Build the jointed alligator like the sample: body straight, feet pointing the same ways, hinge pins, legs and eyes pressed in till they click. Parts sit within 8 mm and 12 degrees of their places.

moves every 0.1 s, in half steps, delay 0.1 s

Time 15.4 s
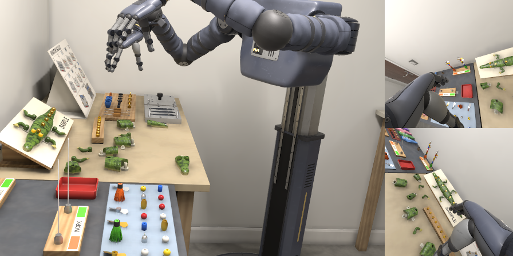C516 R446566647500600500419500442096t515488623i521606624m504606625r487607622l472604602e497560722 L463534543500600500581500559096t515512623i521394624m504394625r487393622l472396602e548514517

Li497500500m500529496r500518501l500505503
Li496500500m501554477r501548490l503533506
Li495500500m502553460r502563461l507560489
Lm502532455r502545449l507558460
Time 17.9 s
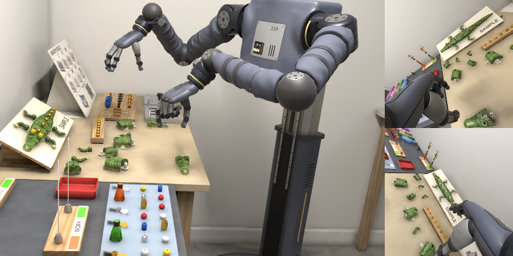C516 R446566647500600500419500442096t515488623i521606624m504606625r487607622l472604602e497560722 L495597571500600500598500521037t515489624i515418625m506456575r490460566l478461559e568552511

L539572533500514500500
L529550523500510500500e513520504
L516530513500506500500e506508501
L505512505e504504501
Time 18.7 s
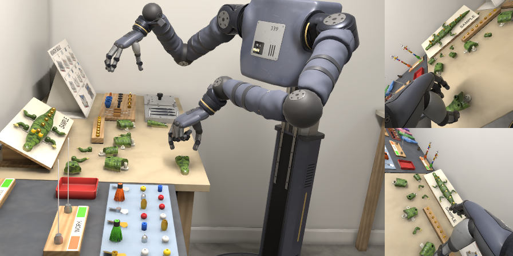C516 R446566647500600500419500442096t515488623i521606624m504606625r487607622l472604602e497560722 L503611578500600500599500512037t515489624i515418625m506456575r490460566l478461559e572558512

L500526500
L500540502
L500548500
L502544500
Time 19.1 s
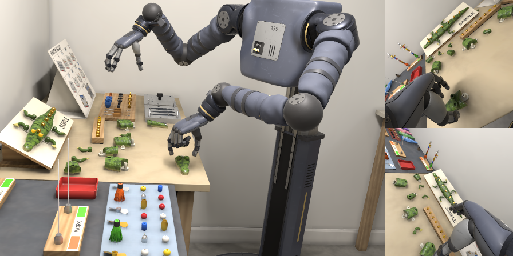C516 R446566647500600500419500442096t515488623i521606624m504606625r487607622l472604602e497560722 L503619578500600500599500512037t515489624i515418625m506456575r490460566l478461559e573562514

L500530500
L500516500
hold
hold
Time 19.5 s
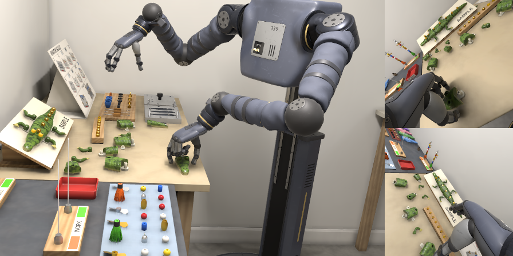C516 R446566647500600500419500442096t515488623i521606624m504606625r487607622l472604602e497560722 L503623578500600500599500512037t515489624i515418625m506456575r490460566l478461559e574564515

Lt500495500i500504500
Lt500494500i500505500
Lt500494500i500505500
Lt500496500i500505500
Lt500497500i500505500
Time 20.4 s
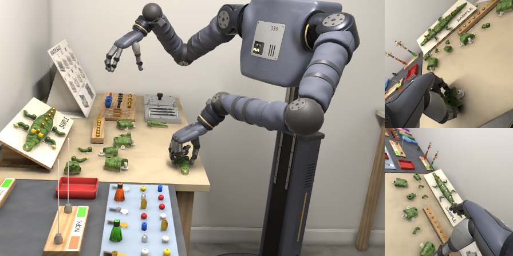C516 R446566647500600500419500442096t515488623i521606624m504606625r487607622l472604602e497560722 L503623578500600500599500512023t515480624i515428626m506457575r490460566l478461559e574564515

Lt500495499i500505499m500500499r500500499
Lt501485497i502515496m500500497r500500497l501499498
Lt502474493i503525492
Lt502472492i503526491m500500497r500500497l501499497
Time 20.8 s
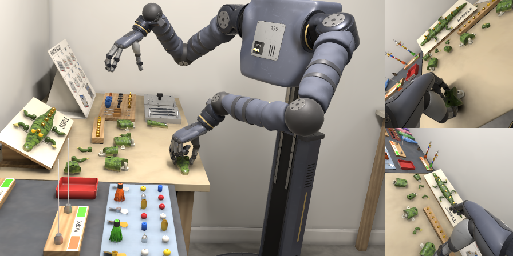C516 R446566647500600500419500442096t515488623i521606624m504606625r487607622l472604602e497560722 L503623578500600500599500512020t515478624i515430625m506456572r490460564l479460558e574564515

Lt502472491i504527490m500500497r500500497
Lm500500497r500500497l500500498
Li505528491m500500497r500500497l500500498
Lt502473492i503528490m500500497r500500497l500500498
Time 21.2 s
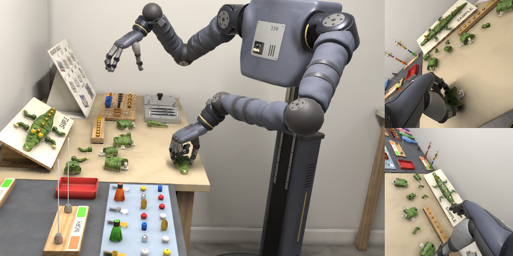C516 R446566647500600500419500442096t515488623i521606624m504606625r487607622l472604602e497560722 L503623578500600500599500512019t515477624i517430625m506456569r490460561l479460555e574564515

L500498500
L498484500m500500497r500499497l500499498
L494470501e485482493
L471464505500502498500m500500497l500499498
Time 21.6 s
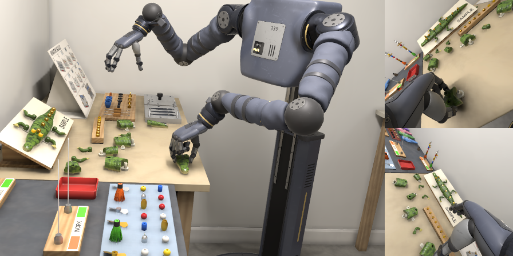C516 R446566647500600500419500442096t515488623i521606624m504606625r487607622l472604602e497560722 L502620578500600500599500512019t515477624i514430625m506456565r490459558l478459553e573562514

L443468511500504498500
R500500500 L414480518500506500500m500499498r499499499l500499499
L397494523500506500500
L391498524500506500500e429484549
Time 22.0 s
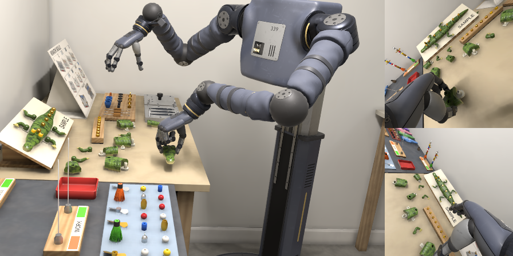C516 R446566647500600500419500442096t515488623i521606624m504606625r487607622l472604602e497560722 L488616581500600500600500508019t515477624i514430625m506456563r490458557l478458551e565559518

L397500521500508500500m500499500r500498499e435482550
L422502515e453488541
L452508510502502502500
L477520504
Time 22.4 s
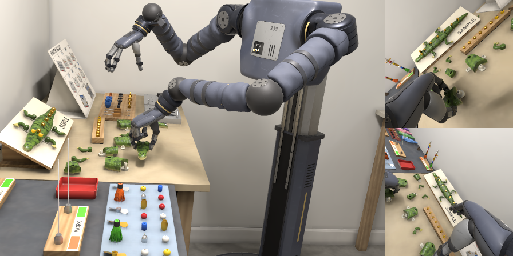C516 R446566647500600500419500442096t515488623i521606624m504606625r487607622l472604602e497560722 L468617585501600500600499504020t515477624i514430625m506455563r490457556l478458551e550556529

L494530499500502502500
L502532498
L502522500
L500512500
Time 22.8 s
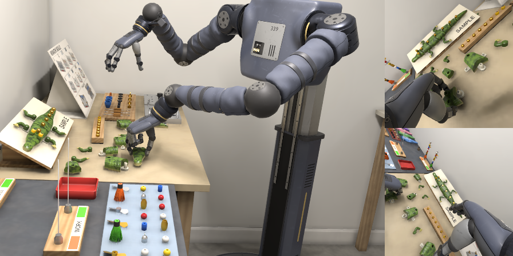C516 R446566647500600500419500442096t515488623i521606624m504606625r487607622l472604602e497560722 L467623585500600500600500503020t515477624i514430625m506455563r490457556l478458551e550559531

L500504500
hold
hold
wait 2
Rm500499500
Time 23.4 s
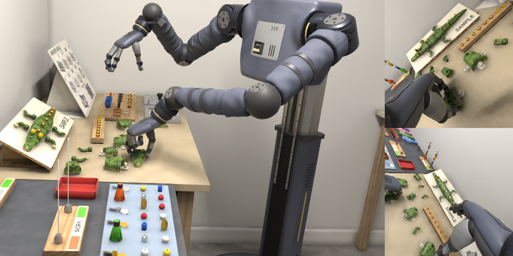C516 R446566647500600500419500442096t515488623i521606624m504606625r487607622l472604602e497560722 L467623585500600500600500503020t515477624i514430625m506455563r490457556l478458551e550560531

Ri498500500m500485500r500492501l500499501
Ri496500500m500453485r500462496l502480507
Ri495500500m501445465r502437471l505448498
Rm502457453r502446450l507437471
Ri498500500m502482464r502473451l505458452
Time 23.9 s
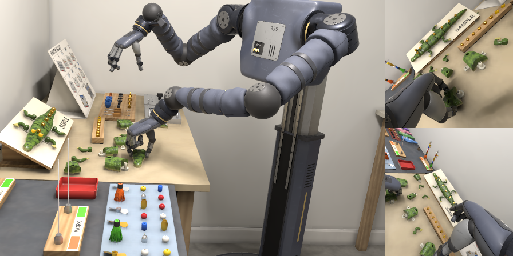C516 R446566647500600500419500442077t515488623i517605624m505554602r488554607l475567607e497560722 L467623585500600500600500503020t515477624i514430625m506455563r490457556l478458551e550560531

Rr501495472
Rm501499494l500500482
hold
R501506494500496500500t500508501i500492501r500500498l501500498 Lt501486497i502515497
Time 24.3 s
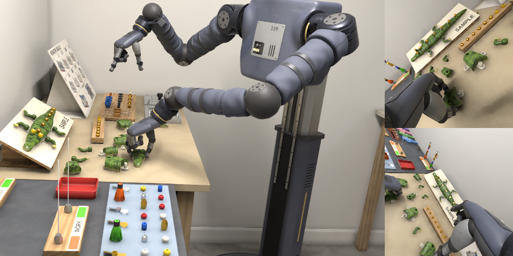C516 R446566647500600500419500442072t515488623i516605624m506544575r490540568l478539562e497560722 L467623585500600500600500503020t515477624i514430625m506455563r490457556l478458551e550560531

R500518486500488500500t500512501i500489501 Lt500501500i500501500
R501538472500474500500t500513501i500488501r500500499 Lt500501500i500499500
R502562454500458500500t500512500i500488500 Lt500502500i500498500
R502582440500446500500t500508501i500491501l500500499 Lt500503500i500496500
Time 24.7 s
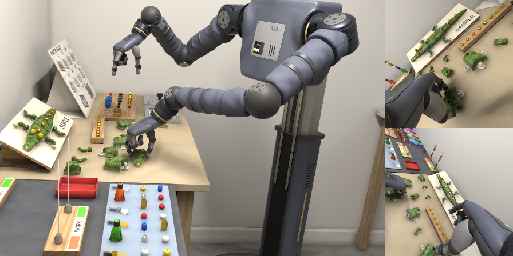C516 R446572642500600500428500431053t515500624i516593625m507544575r490540566l479539560e497562721 L467623585500600500600500503023t514480624i514429625m506455563r490457556l478458551e550560531

R501594431498436500500t501528498i501471498m500500497r500500498l500500498 L500500500t500507500i500492500m500501503r500501502l500501501
R502600425498432500500t500505500i500495500m500499500r500501500l500500499 L500492500t501508500i501492500m500501506r500502505l501502505
R500600425498432502500t502526495i502476495m500500498r500500498l500500499e479536442 L500476500t501505500i501495500r500501504l500501503
R502596427498434502500t499489500i499513500m500500501r500500501l500500501e479540432 L507460493500496500500m500500506r500502506l501501505
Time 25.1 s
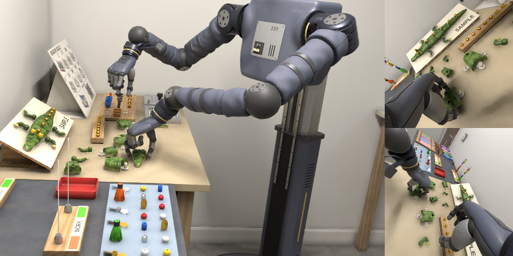C516 R447593628500600501467501405026t516518624i516574625m507543573r490540565l479539559e493568712 L467622585500600500600500503033t515486624i515420625m506456567r490458559l478460554e550559531

R503590432498440500500 L521446483500492500500m500500505r500501505l500501504
R503572446500452500500 L546448465500484500500m500501505e526482454
R502546464500466502500 L574462445500476500500r500500502l500501502e548490441
R501524480498482502500t500498500 L595476431500468498500r500500502e569500437
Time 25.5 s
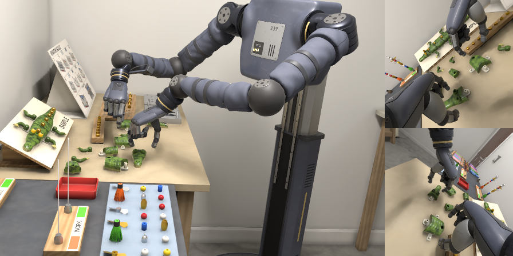C516 R447610615501600501507501400040t515510624i515584625m507544574r490540566l478539560e489573699 L474612580500600500599500512034t515487624i515420625m506456573r490459565l478461558e556556522

L604478426500464498500l501500501e579502440
L606478426500464500500e585498443
R502498502500500500500 L606478424500464500500e585494449
R500500500 L602480426500464498500e587492454
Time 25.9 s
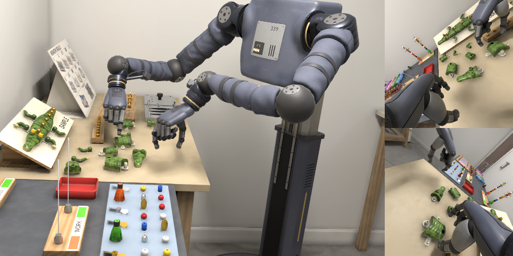C516 R447612613500600500512500401041t515508624i515585625m507544574r490540566l478539560e489574698 L496606564499600500593501537034t515487624i515420625m506457574r490459566l479461559e574555509

L595482431500468498500e584488461
L576484444500474498500
L553490462498482498500
L528496480498490498500
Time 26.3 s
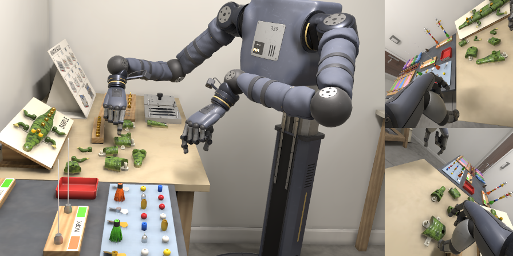C516 R447612613500600500513500401041t515508624i515585625m507544574r490540566l478539560e489574698 L514602551499600501583500556034t515487624i515420625m506457574r490459566l479461560e589553503

L509498493
hold
hold
hold
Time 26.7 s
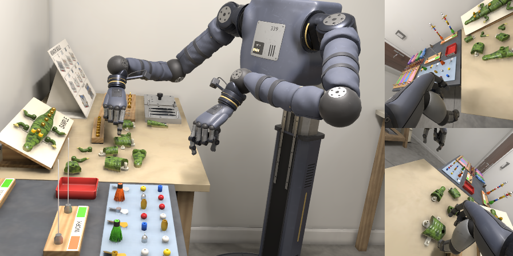C516 R447612613500600500513500401041t515508624i515585625m507544574r490540566l478539560e489574698 L517602549500600500581500558034t515487624i515420625m506457574r490459566l479461560e591553502

R502510502
R500524502
R500538502
R500546500
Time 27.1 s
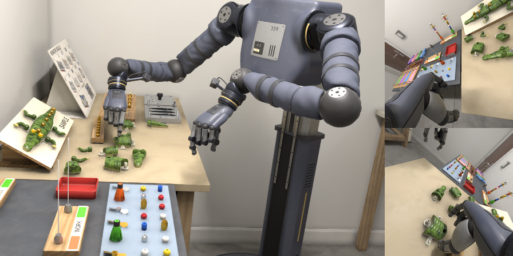C516 R447616613500600500513500401041t515508624i515585625m507544574r490540566l478539560e490575697 L517602549500600500581500558034t515487624i515420625m506457574r490459566l479461560e590553503

R502542500
R502530500
R500514500
R500504500
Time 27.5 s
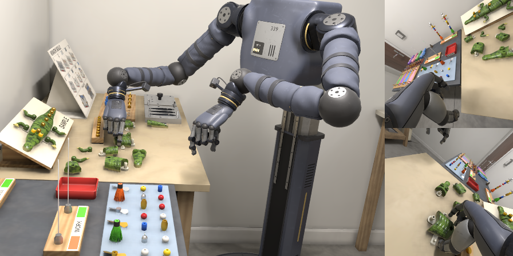C516 R447623613501600500513500401041t515508624i515585625m507544574r490540566l478539560e492577697 L517602549500600500581500558034t515487624i515420625m506457574r490459566l479461560e590553503

hold
Rt500505500i500495500
Ri500494500
Rt500505500
Rt500504500i500495500
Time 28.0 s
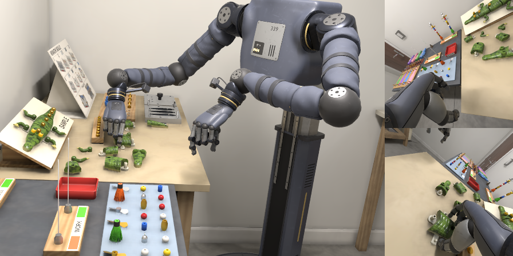C516 R447624613500600500513500401035t515512624i515580625m507544574r490540566l478539560e492577697 L517602549500600500581500558034t515487624i515420625m506457574r490459566l479461560e590553503

Rt500503500i500495500
Rt500503500i500495500
Rt500504500i500499500
Rt501509499i501491499m500500499r500500499l501500499
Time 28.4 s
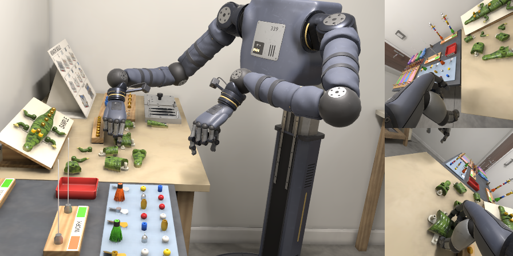C516 R447624613500600500513500401029t515516624i515576625m507544574r490540566l479539559e492577697 L517602549500600500581500558034t515487624i515420625m506457574r490459566l479461560e590553503

Rt502520496i502481496m500500497r500500497l501500497
Rt502528493i503472492
Rm500500497r500500497l501500497
Rt502529493i504470492m500500497r500500497l501500497
Ri505471492m500500497
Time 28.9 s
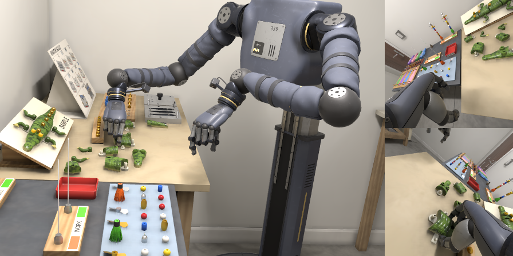C516 R447624613500600500513500401027t515518624i514575625m507544570r490540562l479539556e492577697 L517602549500600500581500558034t515487624i515420625m506457574r490459566l479461560e590553503

Rm500500497r500500497l500500498
Rm500500497r500501497l500500498
R500498500
R500486500m500500497r500501498l500501498
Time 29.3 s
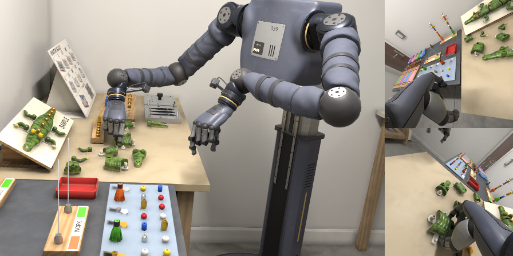C516 R447624613500600500513500401027t515517624i516574625m507544566r490540559l479539553e492577697 L517602549500600500581500558034t515487624i515420625m506457574r490459566l479461560e590553503

R502474498500496500500
R509464495500486502500m500501497r500501498
R520462489500472500500
R533470483502456500500r499501499l500501499
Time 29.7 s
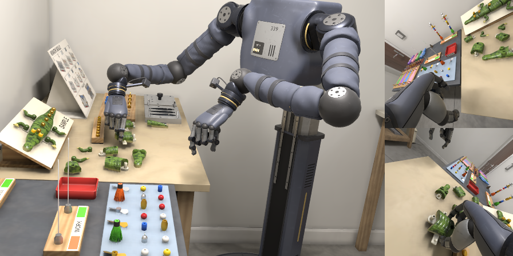C516 R449617612500600500523500403027t515517624i516574625m507545563r490541557l479540552e489575696 L517602549500600500581500558034t515487624i515420625m506457574r490459566l479461560e590553503

R542482479500440500500
R549488476500432500500
R551488474500430498500r500501499l500501500
R551488474500428498500
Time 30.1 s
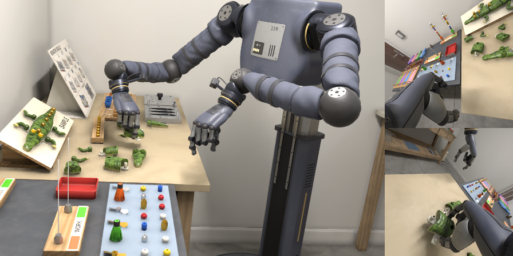C516 R459614607499600500566500424027t515517624i516574625m507545563r490542556l478541551e483573688 L517602549500600500581500558034t515487624i515420625m506457574r490459566l479461560e590553503

R551490474500428500500
R551490476500428500500
R551488476500430498500e477488441
R547488475500434498500e468470450
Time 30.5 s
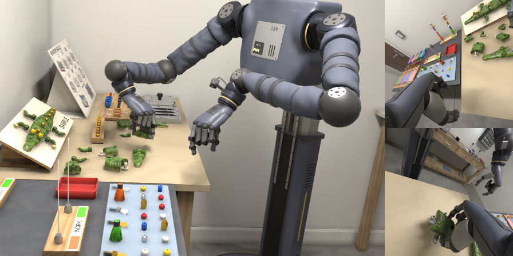C516 R470611602500600500595500469027t515517624i516574625m507545563r490543556l478542551e479572675 L517602549500600500581500558034t515487624i515420625m506457574r490459566l479461560e590553503

R542490479500440500500e463458457
R531494485500456500500e469464468
R520496491500472500500e483482479
Rt504529492e496494489 L500500500
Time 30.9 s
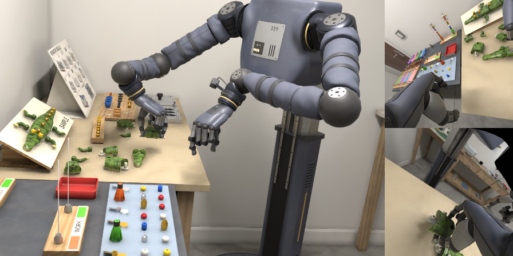C516 R477610598499600500600501501027t515517624i516574625m507545563r490543556l478542551e473565669 L517602549500600500581500558034t515487624i515420625m506457574r490459566l479461560e590553503

hold
R502500500500500498500
hold
R498500498
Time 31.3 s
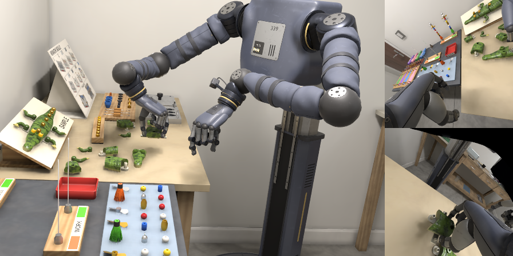C516 R478610598500600500600500505027t516518624i516574625m507545563r490543556l478542551e473565668 L517602549500600500581500558034t515487624i515420625m506457574r490459566l479461560e591553503

R485504495
R471512491500502502500
R456522487500504502500
R448530483500504500500
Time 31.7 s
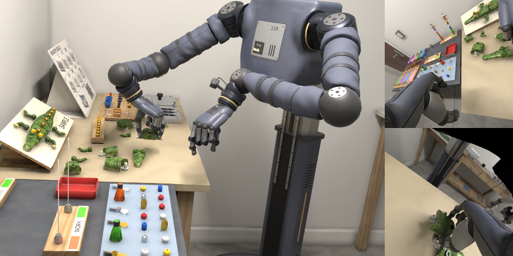C516 R472613596500600500600500503027t516518624i516574625m507545563r490543556l478542551e472564665 L517602549500600500581500558034t515487624i515420625m506457574r490459566l479461560e591553503

R464534488
R485536495
R498532500
R500524502
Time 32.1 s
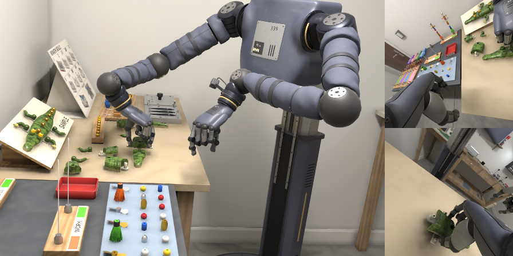C516 R467619595500600500600500503027t516518624i516574625m507545563r490543556l478542551e473564661 L517602549500600500581500558034t515487624i515420625m506457574r490459566l479461560e591553503

R500520500
R500518500
hold
R502502500
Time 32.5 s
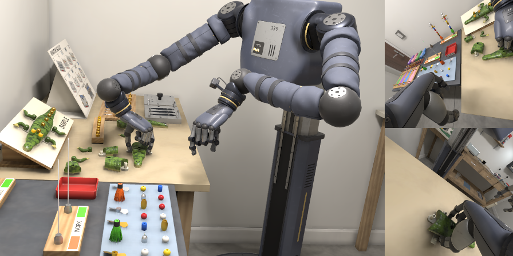C516 R467624595500600500600500503027t516518624i516574625m507545563r490543556l478542551e474566660 L517602549500600500581500558034t515487624i515420625m506457574r490459566l479461560e591553503

hold
hold
R500500500t502522495i502478494
Rt500508499i500492499
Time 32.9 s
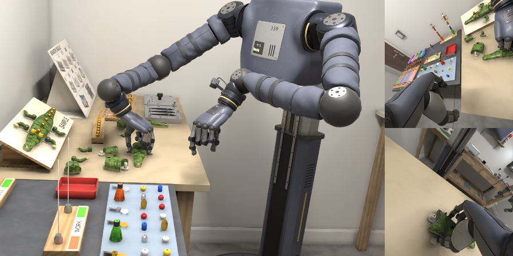C516 R467624595500600500600500503027t516517624i516574625m507545563r490543556l478542551e474566660 L517602549500600500581500558034t515487624i515420625m506457574r490459566l479461560e591553503

Rt500499500i500501500
Rt500498500i500502500
Rt500497500i501503500
Rt500496500i500504500
